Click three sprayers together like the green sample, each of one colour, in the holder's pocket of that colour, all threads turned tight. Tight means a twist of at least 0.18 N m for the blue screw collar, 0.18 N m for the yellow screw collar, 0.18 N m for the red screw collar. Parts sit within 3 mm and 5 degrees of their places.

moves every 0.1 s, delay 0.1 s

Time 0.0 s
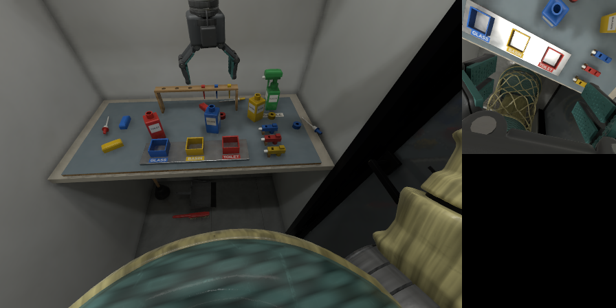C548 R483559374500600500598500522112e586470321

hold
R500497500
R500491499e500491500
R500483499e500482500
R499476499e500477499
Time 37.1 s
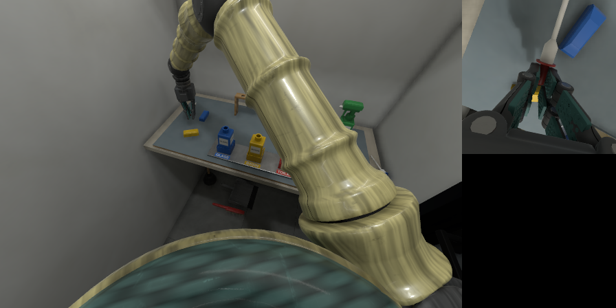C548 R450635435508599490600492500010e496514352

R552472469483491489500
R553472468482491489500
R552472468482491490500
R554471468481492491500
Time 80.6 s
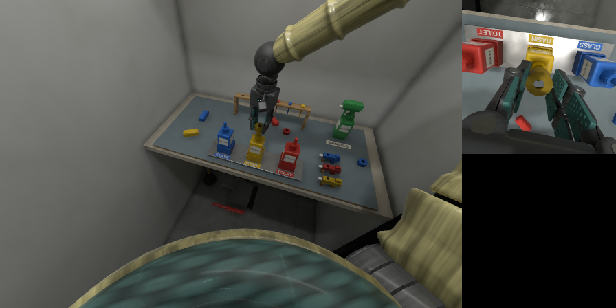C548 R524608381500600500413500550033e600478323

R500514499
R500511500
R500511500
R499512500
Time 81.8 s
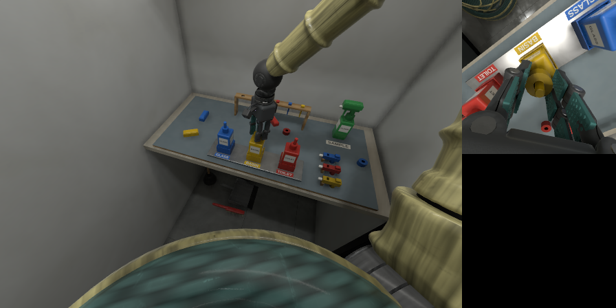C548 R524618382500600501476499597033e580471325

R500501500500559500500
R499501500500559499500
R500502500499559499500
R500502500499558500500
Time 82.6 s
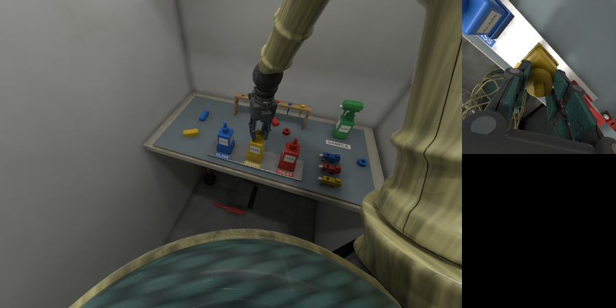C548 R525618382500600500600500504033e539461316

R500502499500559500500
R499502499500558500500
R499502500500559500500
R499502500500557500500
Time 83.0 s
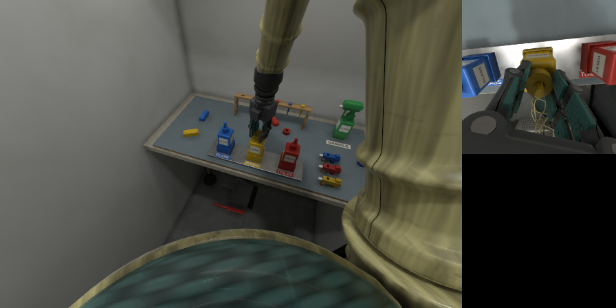C548 R525618382500600500566500425033e520463312

R499502500500552500500e467509496
R499502500500547500500e487504499
R499502500500545500500e498501500
R500502500501543500500e501500501
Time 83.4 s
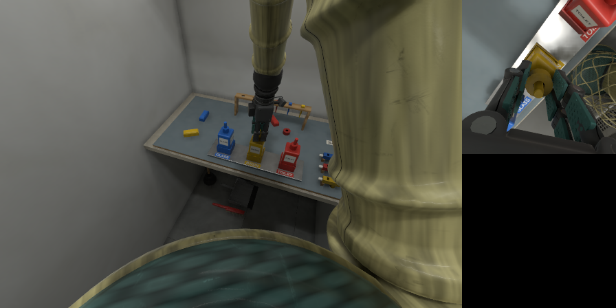C548 R525619382500600500495500400033e506466310

R499502500501533500514e497501501
R499502500500517500500
hold
R500500500
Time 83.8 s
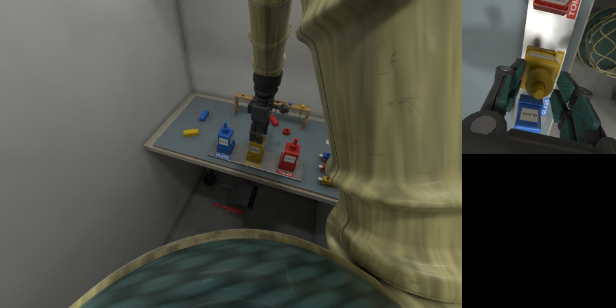C549 R524619382500600500456500410047e505467310

hold
R500499499
hold
hold
hold
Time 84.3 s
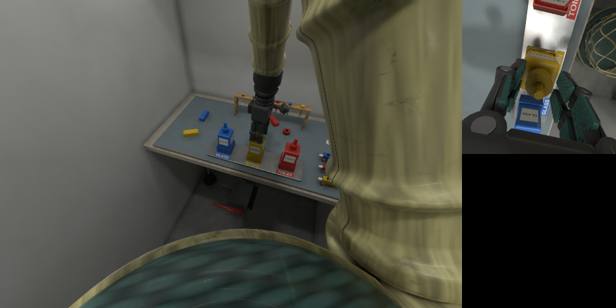C548 R524619381500600500457500410047e504467310

hold
R500500500500501500500e504499500
R500500500500499500500e512497502
R499500500500484500500e527492504
R500500500500467500500
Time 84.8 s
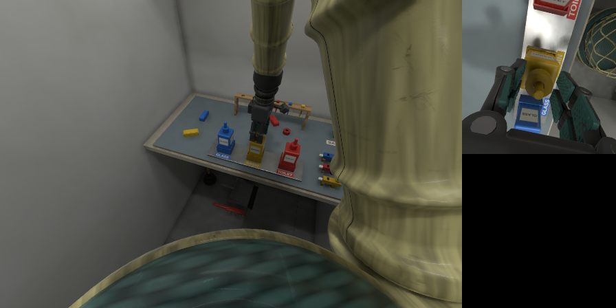C548 R525619381500600500460500408047e507466310

R500500500500453500500
R499499500500445500500
R499499500500442500500
R500499500499442500500e549497510
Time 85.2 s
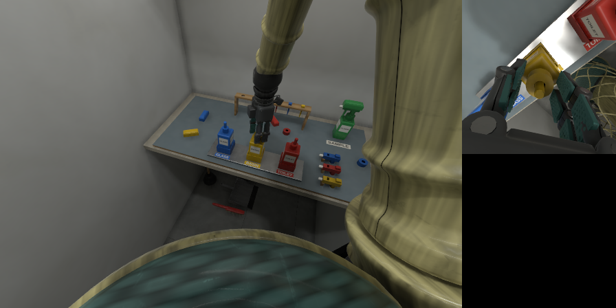C548 R524619382500600500532500405047e523463313

R500500500499442500500
R500500500500442501500
R500500499500442501500
R500500499500441500500
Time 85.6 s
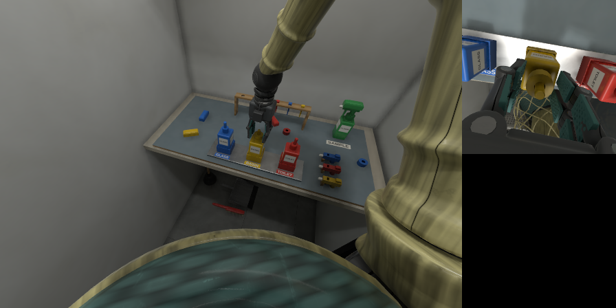C549 R524619381500600500594500465047e544462317

R500500500500442500500
R500500500500442500500e550512511
R500500500500442500500
R500500500500442500500
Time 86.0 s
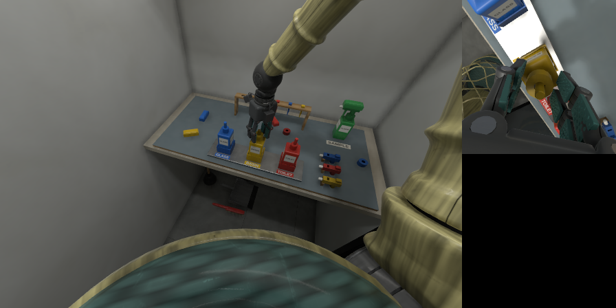C549 R524619381500600500586500550047e565466321

R500499500500441500500
R500499500500442500500e550525512
R500500500500442500500
R499500500500442500500
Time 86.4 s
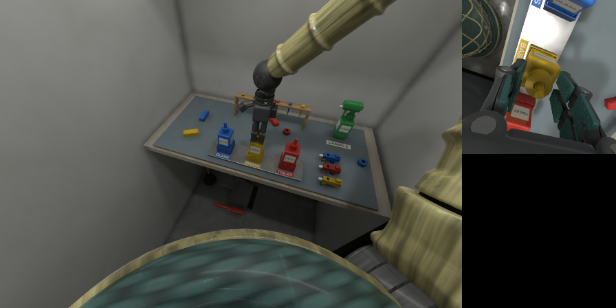C548 R525619381500600500515500599047e586475326

R499500499499442500500e540530511
R499500499499442500500
R500500500500443500500
R500500500500444500500
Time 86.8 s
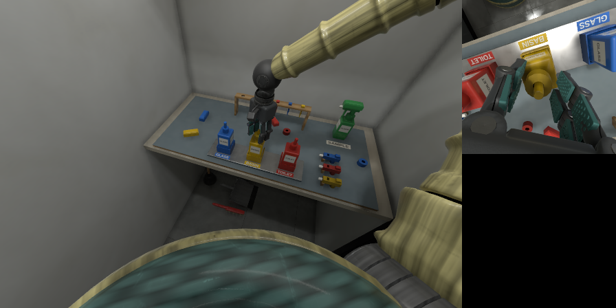C549 R524619381500600500433500574047e604487331

R499500500500449500500
R499500500500456500479
R499501500500472500500
hold
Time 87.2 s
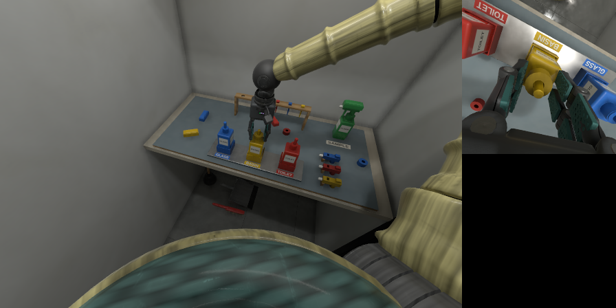C548 R524619381500600500401500513035e613496333

R499501500500512500500
R499501500500531500500
R499501499500544500500
R499501499500552500500
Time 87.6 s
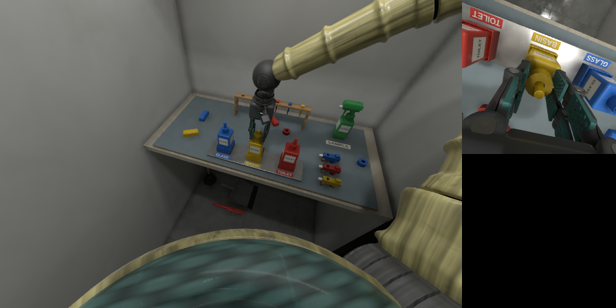C548 R524619382500600500407500537034e611494333

R499501500500556500500e471474492
R499501500500558500500
R499501500500558500500
R499501500501558500500e460473491
